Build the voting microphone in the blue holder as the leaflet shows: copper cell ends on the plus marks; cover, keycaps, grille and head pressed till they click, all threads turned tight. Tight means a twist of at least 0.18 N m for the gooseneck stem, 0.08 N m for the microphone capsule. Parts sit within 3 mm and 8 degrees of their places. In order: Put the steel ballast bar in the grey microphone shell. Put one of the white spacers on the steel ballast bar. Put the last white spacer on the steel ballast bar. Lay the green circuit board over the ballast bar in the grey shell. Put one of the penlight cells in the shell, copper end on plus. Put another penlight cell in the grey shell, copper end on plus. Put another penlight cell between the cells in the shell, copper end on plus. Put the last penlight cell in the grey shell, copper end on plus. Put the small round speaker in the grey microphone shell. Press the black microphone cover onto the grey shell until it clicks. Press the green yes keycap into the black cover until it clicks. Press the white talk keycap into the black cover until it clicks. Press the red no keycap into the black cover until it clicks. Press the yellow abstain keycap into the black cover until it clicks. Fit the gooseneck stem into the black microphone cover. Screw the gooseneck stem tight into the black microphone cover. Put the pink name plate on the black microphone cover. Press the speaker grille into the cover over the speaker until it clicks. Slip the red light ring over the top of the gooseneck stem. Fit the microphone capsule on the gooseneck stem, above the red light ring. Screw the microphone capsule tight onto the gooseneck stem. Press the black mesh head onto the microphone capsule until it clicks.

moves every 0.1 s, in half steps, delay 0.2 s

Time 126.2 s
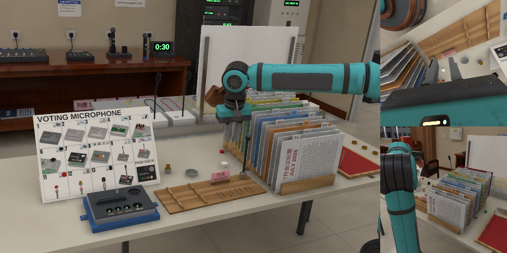C521 R549625547505599515404509474026

R632446544509444500500
R628448550509444500500
R621456566509444500500
R612466580507444501500
R601476593507444501500
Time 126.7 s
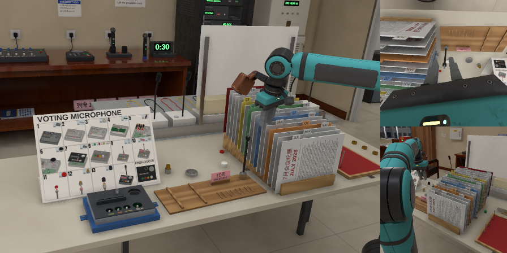C521 R579613558497598522425512435026

R591482598508446502500
R584486600508450502500
R580488600506452503500
R577488599506452503500
R577486599506452503500
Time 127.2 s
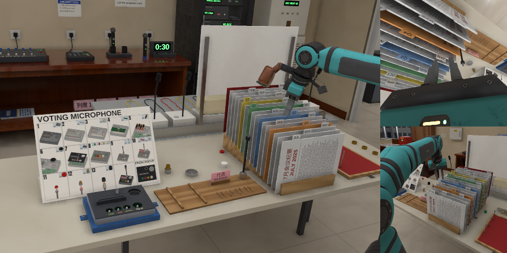C521 R601608579485596523458515410026

R579486598506450503500
R582486599506450503500
R583486601505450504500
R586484603505448504500
R588486607503446505500
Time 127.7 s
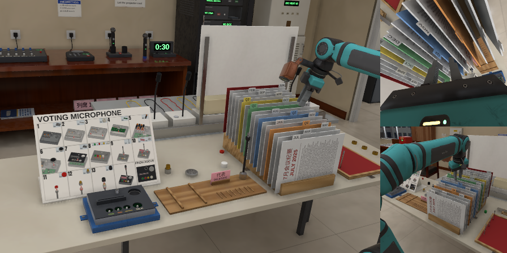C521 R617606599474595519492517402026

R588488611503444505500
R585494618503444505500
R574504622501442506500
R561520624501440506500
R540550619499438507500
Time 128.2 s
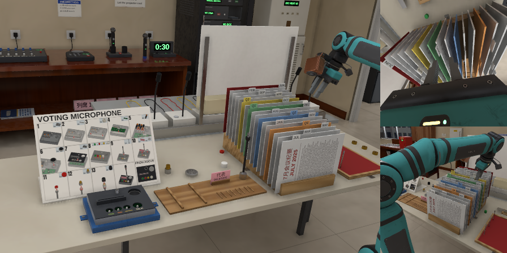C521 R639603626463593506537521410026

R522578611499438510500
R503600597496440509500
R492614582496442509500
R481624561498444508500
R476632543498448508500
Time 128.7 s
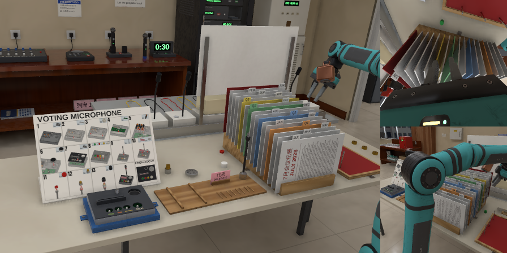C521 R645618652458590485574525437026

R471636523497452506500
R471638509496456505500
R472634499495460503500
R477626495496468502500
R484608495498478501500
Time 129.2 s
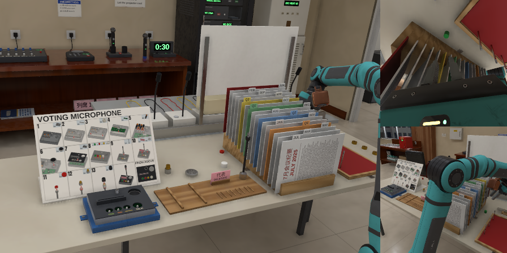C521 R640650660462587467591528470026

R490586494498486501500
R495560496
R500538496
R502518499
R502506499
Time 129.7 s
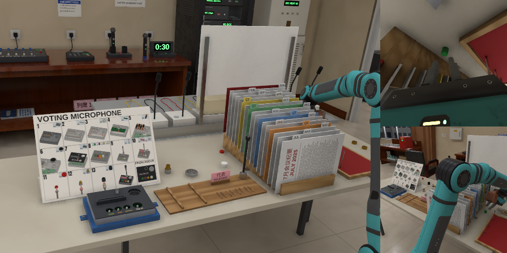C521 R636671659467585460594529483026

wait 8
R499498498
hold
hold
hold
R498502496
R495508496
R492514493
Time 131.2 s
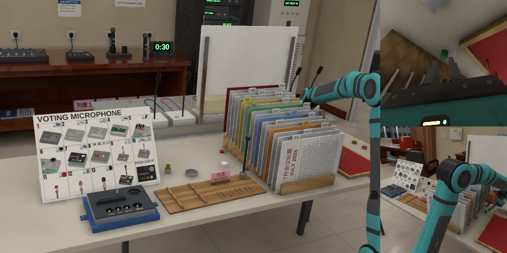C521 R636673659467585460594529483026

R492518490
R493520492
R497518495
R499516498
R501510497
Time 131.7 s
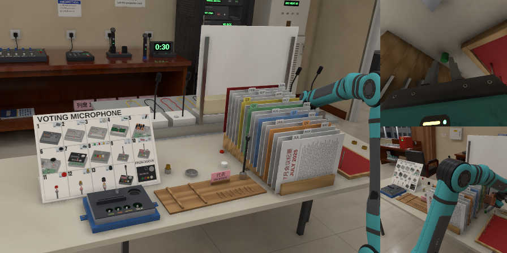C521 R635677658467585460594529483026

hold
hold
hold
R500498500500500500485
hold
hold
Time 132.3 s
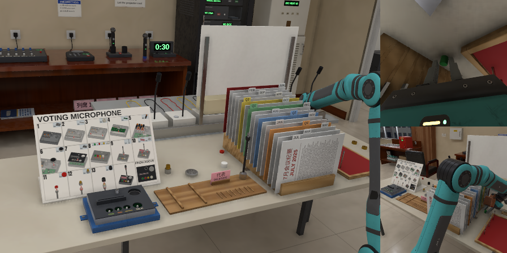C521 R635679658467585460594529483026

hold
R501494497
R501482497
R503468494502500499500
R508458489
